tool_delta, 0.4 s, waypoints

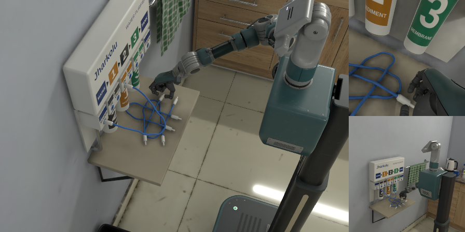R -44 1423 1179, -9 97 -23, -93 0 37, 13, tips 17 27 106, 17 68 107, 6 44 74, -10 40 66, -21 39 60. Camera 1436, 1 80 60, 100 -1 0

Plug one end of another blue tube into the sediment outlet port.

R496501517500500500497t500502501i500495501m500500500r500500500l500500499
